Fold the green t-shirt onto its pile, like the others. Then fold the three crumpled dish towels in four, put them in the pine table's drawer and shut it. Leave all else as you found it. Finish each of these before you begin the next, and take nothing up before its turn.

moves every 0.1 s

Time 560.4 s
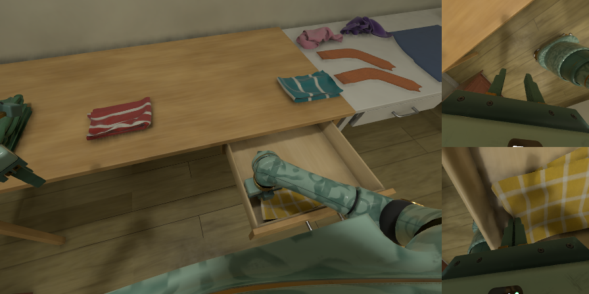C556 R533667308506600501597494525002e592603270 L392604297500600500586500449039e364544230 E485556

R494505498
hold
hold
hold
R501503500
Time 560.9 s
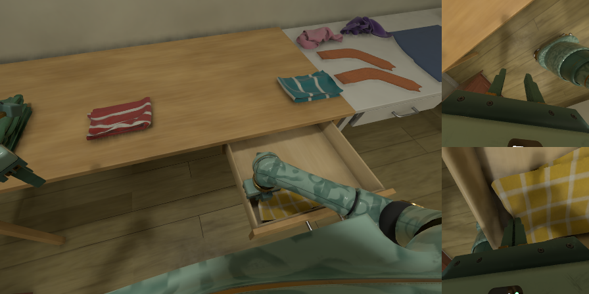C556 R532668307502600501597498525002e592603270 L392604297500600500586500449039e364544230 E485556

R501505500500500500510
R501504500500500501506
R502501500500500501506
R503499500500500501500
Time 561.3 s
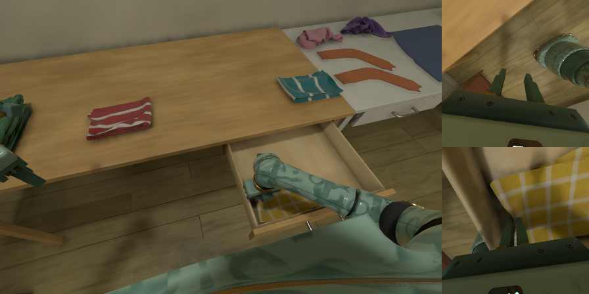C556 R532670308501600500597499525014e592603269 L392604297500600500586500449039e364544230 E485556

R502497500
R501492500500500501500
R500485500500500501503
R500477500
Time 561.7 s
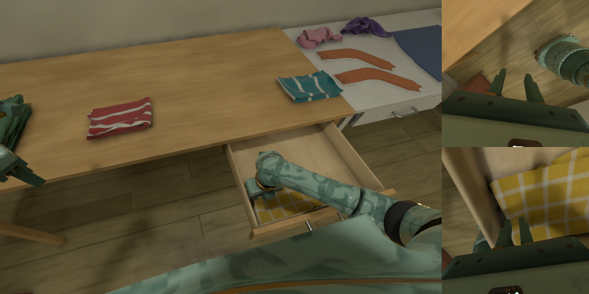C556 R533666308500600500597500525017e594602270 L392604297500600500586500449039e364544230 E485556

R500471500
R500468500
R500467501499500500504
R500469503
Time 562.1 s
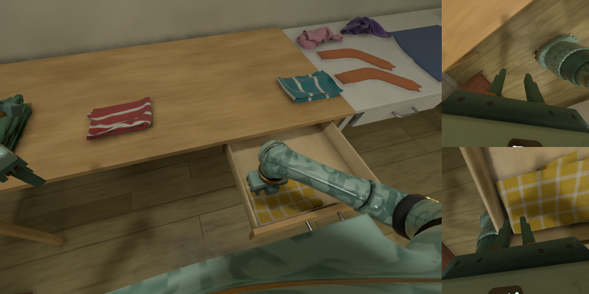C556 R533653308499600500597500525021e597599273 L392604297500600500586500449039e364544230 E485556

R501471506500500499506
R502472513e500493515
R503472519499501500506e500491517
R505472524
